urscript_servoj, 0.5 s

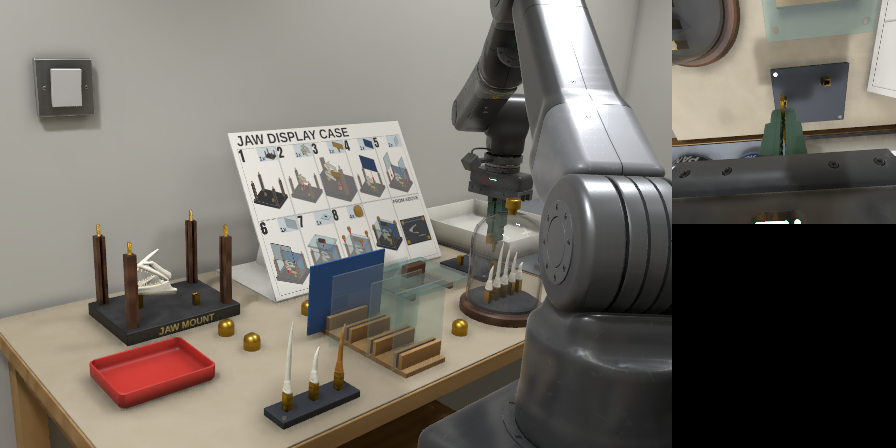R joints 41 63 52 0 64 -131, 521 -489 86, 0 0 -100, 100 -1 0, 3. Torso joints 494. Base. Camera -178 545 436, 72 -64 -27, -66 -75 4
servoj([0.7170, 1.1072, 0.9073, -0.0012, 1.1243, -2.2777])
rq_move(248)
set_torso([0.494])
set_base([0.000, 0.000, 0.0000])

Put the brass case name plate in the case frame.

servoj([0.5745, 0.9669, 1.0733, -0.0012, 1.1021, -2.1349])
rq_move(255)
